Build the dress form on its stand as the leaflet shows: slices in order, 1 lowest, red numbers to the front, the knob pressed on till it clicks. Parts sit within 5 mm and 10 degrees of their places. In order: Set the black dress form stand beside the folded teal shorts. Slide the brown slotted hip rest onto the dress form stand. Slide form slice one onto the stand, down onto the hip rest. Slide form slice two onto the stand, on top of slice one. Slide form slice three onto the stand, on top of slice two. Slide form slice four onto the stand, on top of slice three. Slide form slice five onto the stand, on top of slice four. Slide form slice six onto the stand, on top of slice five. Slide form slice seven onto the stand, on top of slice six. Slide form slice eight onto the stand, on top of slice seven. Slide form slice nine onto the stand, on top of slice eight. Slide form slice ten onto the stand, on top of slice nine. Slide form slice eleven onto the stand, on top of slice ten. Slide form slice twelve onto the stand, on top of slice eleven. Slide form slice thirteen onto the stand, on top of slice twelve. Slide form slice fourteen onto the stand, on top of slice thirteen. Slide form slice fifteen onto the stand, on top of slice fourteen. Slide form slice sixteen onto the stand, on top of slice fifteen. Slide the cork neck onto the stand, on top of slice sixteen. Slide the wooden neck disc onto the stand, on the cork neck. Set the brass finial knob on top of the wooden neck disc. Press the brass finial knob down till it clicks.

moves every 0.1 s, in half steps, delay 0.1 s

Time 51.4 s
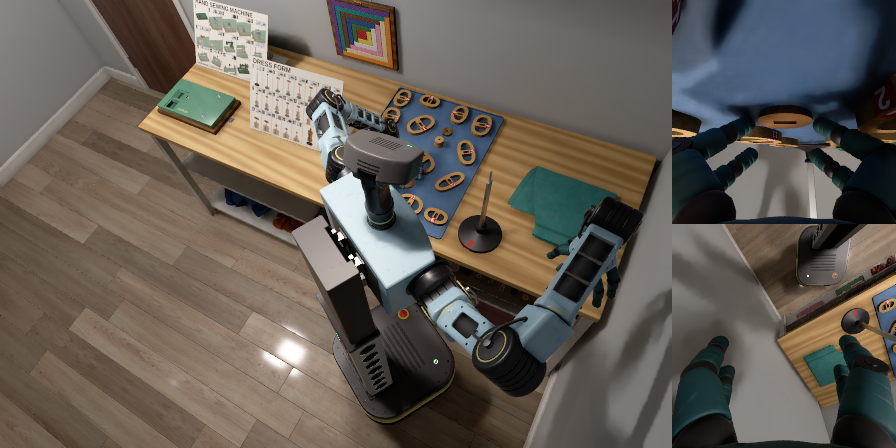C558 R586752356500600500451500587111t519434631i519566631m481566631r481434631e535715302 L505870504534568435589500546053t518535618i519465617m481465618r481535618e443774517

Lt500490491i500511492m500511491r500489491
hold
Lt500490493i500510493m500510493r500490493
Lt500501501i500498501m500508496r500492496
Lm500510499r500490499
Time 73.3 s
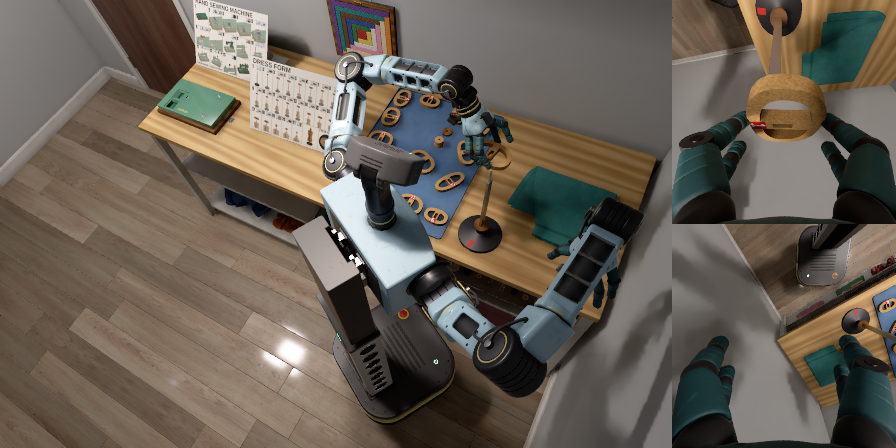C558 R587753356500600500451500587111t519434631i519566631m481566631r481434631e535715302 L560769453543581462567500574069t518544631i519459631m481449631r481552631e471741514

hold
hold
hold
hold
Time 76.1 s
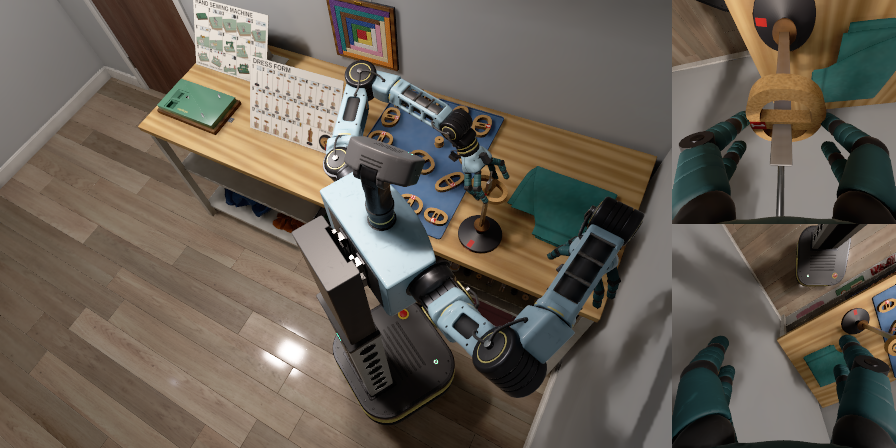C558 R586753356500600500451500587111t519434631i519566631m481566631r481434631e535715302 L560805450543581460568501573069t518544631i519459631m481449631r481552631e475751516

L496608501e517536501
L496608501e519534500
L496610501e521534498
L496610501
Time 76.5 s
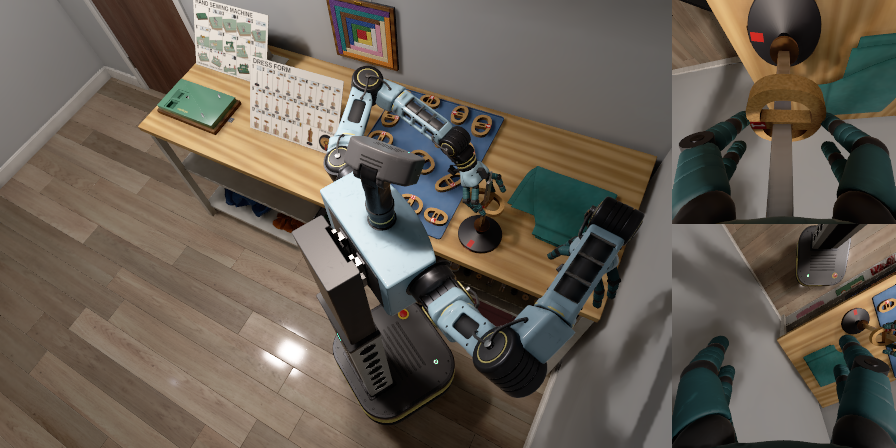C558 R587752356500600500451500587111t519434631i519566631m481566631r481434631e535715302 L560823450543581459568501573069t518544631i519459631m481449631r481552631e477757516

L496610501
L496606501
L496600501
L496584501
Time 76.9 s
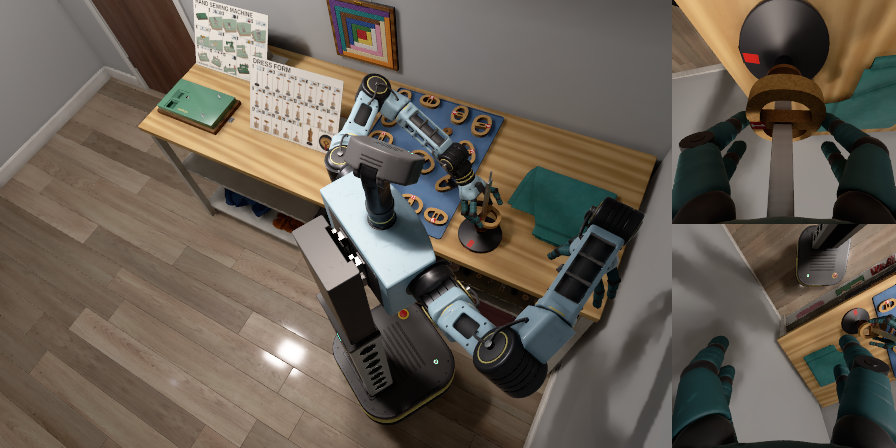C558 R587753356500600500451500587111t519434631i519566631m481566631r481434631e535715302 L560841450542581459568501573069t518544631i519459631m481449631r481552631e481764516

L498564501
L498538501e511516495
Le508504497
hold
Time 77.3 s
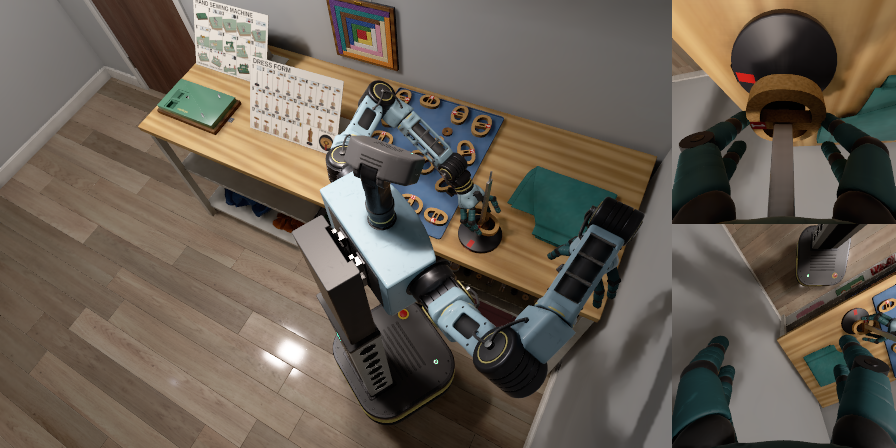C558 R587753356500600500451500587111t519434631i519566631m481566631r481434631e535715302 L560851450543581459568501573069t518544631i519459631m481449631r481552631e483770514

hold
hold
Lt501499500i500502500
L497498502i500501500
Lt500501500i500499500m500499500r500501500
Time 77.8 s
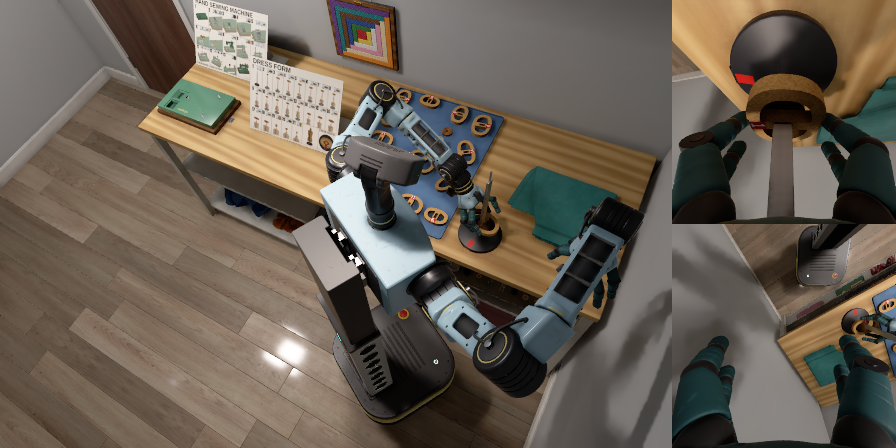C558 R587753356500600500451500587111t519434631i519566631m481566631r481434631e535715302 L560851450543581460568501573070t518545631i519458631m481449631r481552631e484770514

L493496504t499503500i500498500m500496500r500504500
L479490516t499505500i500496500m500494500r500506500
L463484531t500508500i500489500m500497500r500503500
L443476552t501505500i500491500m500501500r500499500
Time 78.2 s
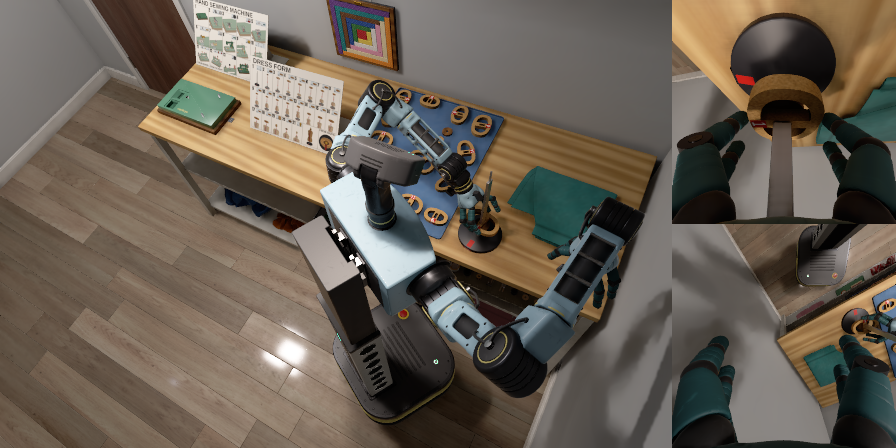C558 R587753356500600500451500587111t519434631i519566631m481566631r481434631e535715302 L559850451543581460568501573076t517548631i519456631m481446631r481554631e483770515

L425470568
L416470584500502500500
L415474596500504500500
L422484606498508501500
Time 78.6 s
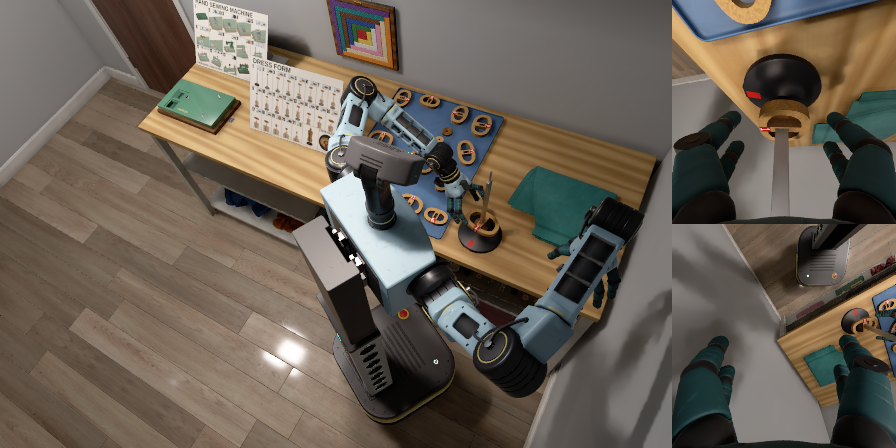C558 R586753356500600500451500587111t519434631i519566631m481566631r481434631e535715302 L549846461543581460568500573089t518553631i519447632m481446631r481554631e468767519

L431492614498512501500
L440500620500514500500
L446506626500516500500
L450510628499518498500
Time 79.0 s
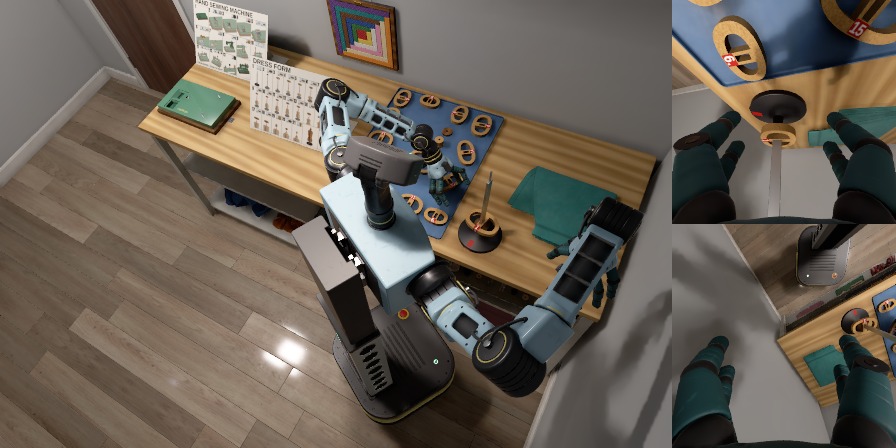C558 R586752356500600500451500587111t519434631i519566631m481566631r481434631e535715302 L538845478540581458572501570090t518553631i519447632m481446631r481554631e448767518

L451514630500518500500
L453514629500518500500
L453514629500516500500
L455514628502516499500
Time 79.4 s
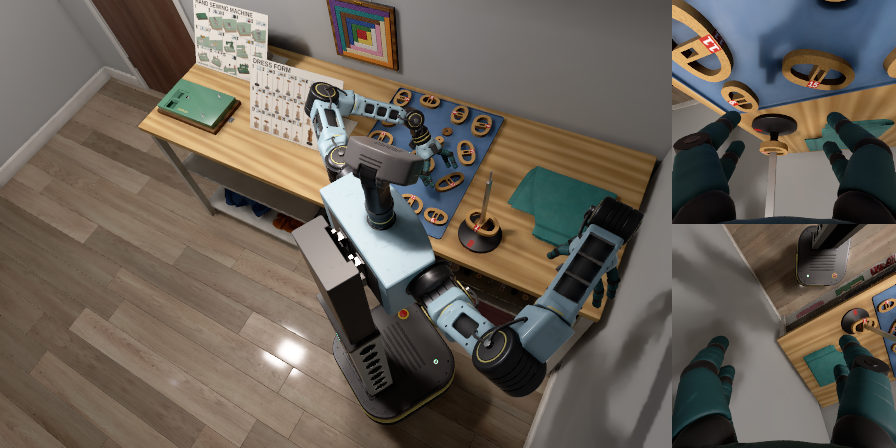C558 R586752356500600500451500587111t519434631i519566631m481566631r481434631e535715302 L530847499536581454578501563090t518553631i519447632m481446631r481554631e442767517

L456516627502516499500e523500506
L457524617502516499500e536502507
L462532602502514499500
L468538576
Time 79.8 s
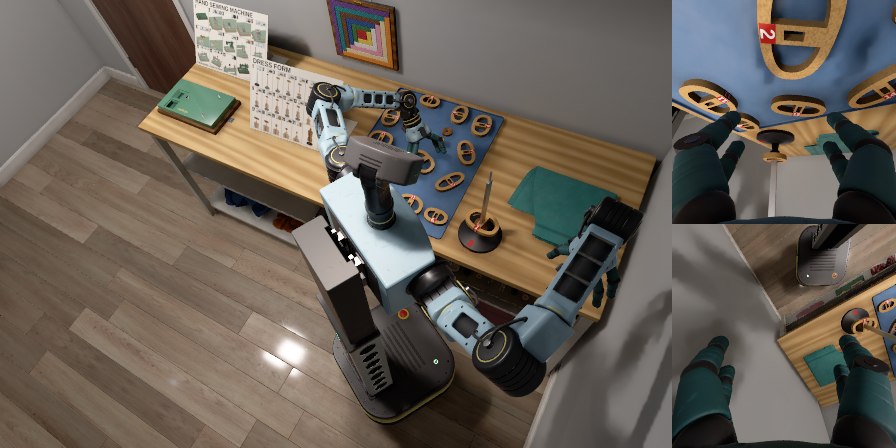C558 R586752356500600500451500587111t519434631i519566631m481566631r481434631e535715302 L522850519533580450583500555090t518553631i519447632m481446631r481554631e444768517

L478536550
L486526526503502501500
hold
hold
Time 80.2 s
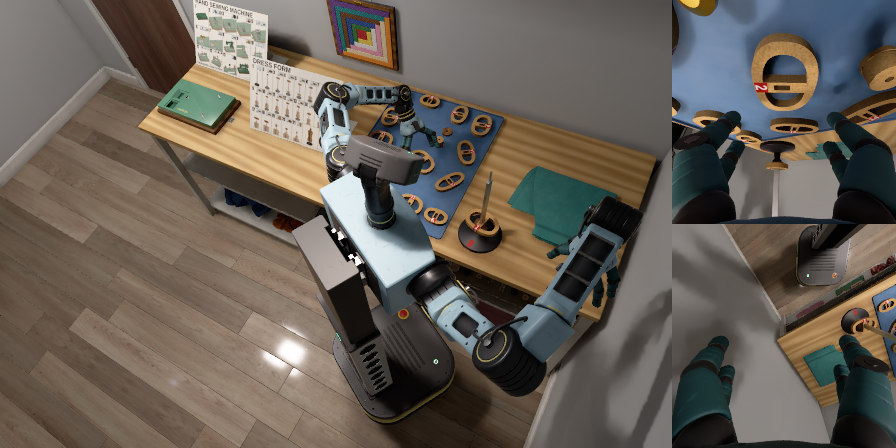C558 R586752356500600500451500587111t519434631i519566631m481566631r481434631e535715302 L518855529531580449585500552090t518553631i519447632m481446631r481554631e449770518

hold
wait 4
L501498497
hold
hold
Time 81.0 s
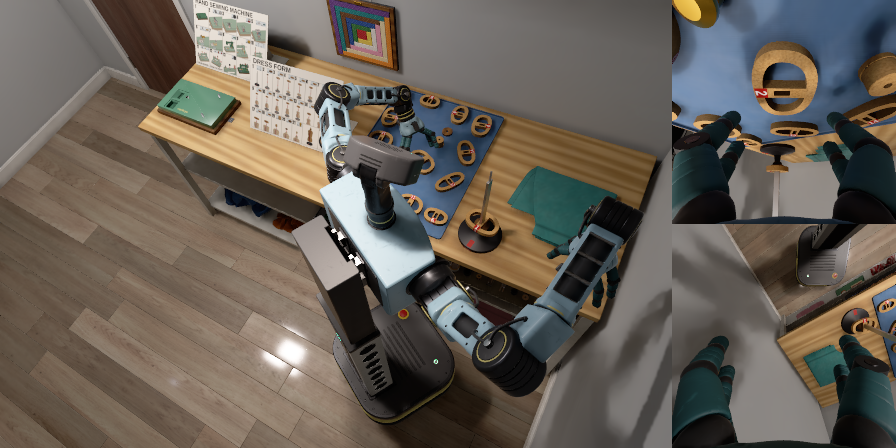C558 R586752356500600500451500587111t519434631i519566631m481566631r481434631e535715302 L518856530531581450586500552090t518553631i519447632m481446631r481554631e450770518

L502514496
L504532495500498500500
L502544496
L501550494
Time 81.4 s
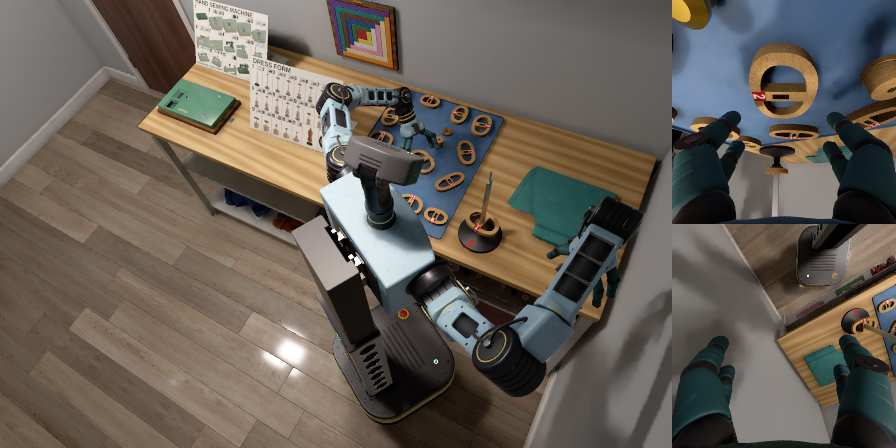C558 R586752356500600500451500587111t519434631i519566631m481566631r481434631e535715302 L518859530531581450585500552090t518553631i519447632m481446631r481554631e451771518

L499546498
L498540497
L499528498
hold
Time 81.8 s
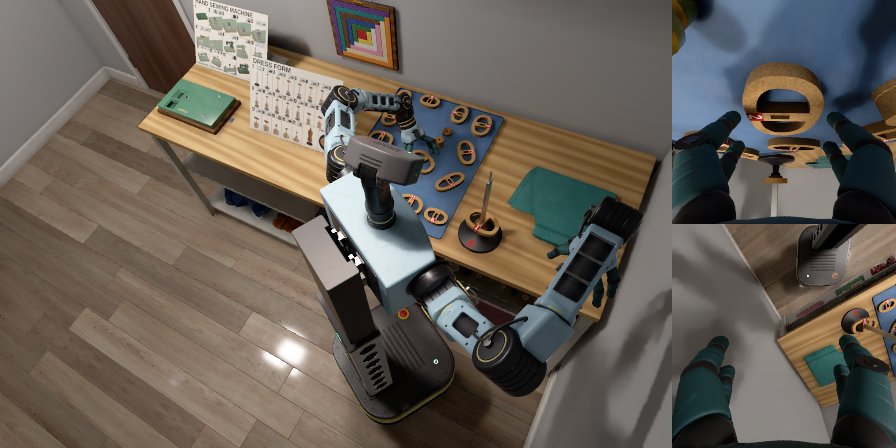C558 R586752356500600500451500587111t519434631i519566631m481566631r481434631e535715302 L519866529531581450585500552090t518553631i519447632m481446631r481554631e455774518

hold
hold
hold
Lt500492500i500507500
Li500511500
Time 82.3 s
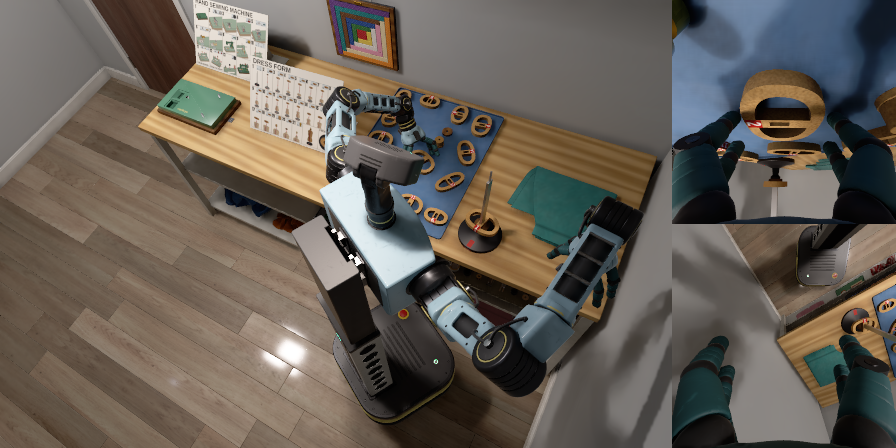C558 R586752356500600500451500587111t519434631i519566631m481566631r481434631e535715302 L519868529531581450585500552089t518553631i519447632m481446631r481554631e456775518

Li500511500
Li500508500
Lt500497499i500510499
Lt500495499i500512499
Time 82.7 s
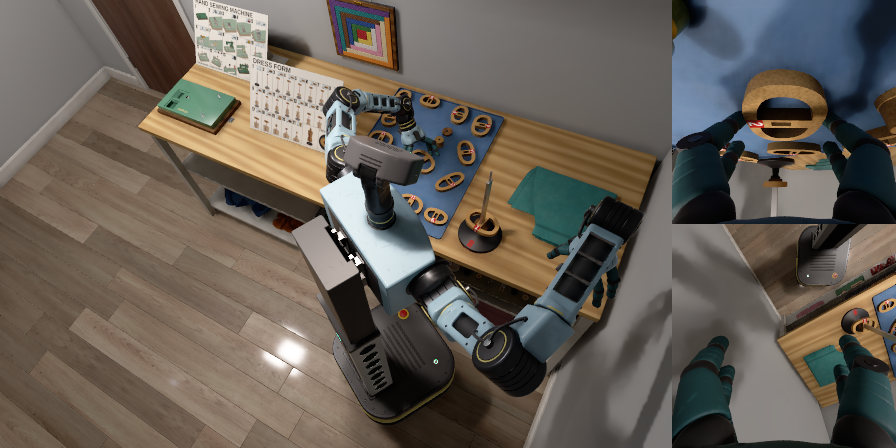C558 R586752356500600500451500587111t519434631i519566631m481566631r481434631e535715302 L519868529531581450585500552075t518546631i519455631m481446631r481554631e456775518

Lt500493499i500514499
Lt501491500i500515499
Lt501488500i500517498
Lt501486501i500519498
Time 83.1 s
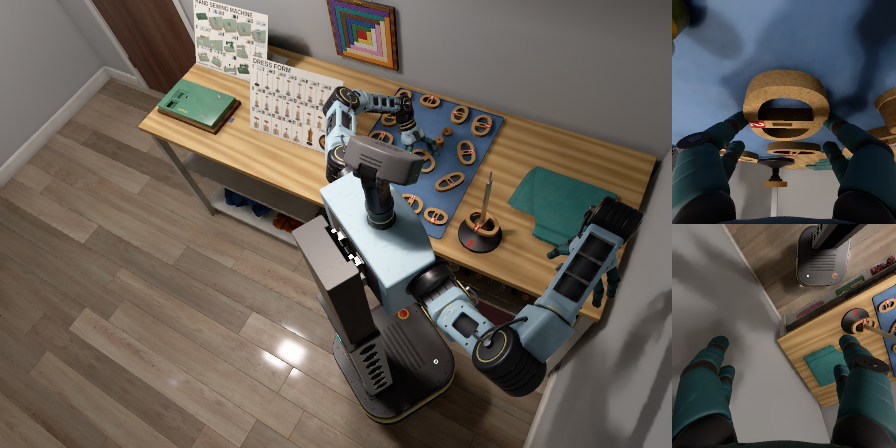C558 R586752356500600500451500587111t519434631i519566631m481566631r481434631e535715302 L519868529531581450585500552073t519547630i519457631m481446631r481554631e456775518

hold
hold
L499474498
L498448497
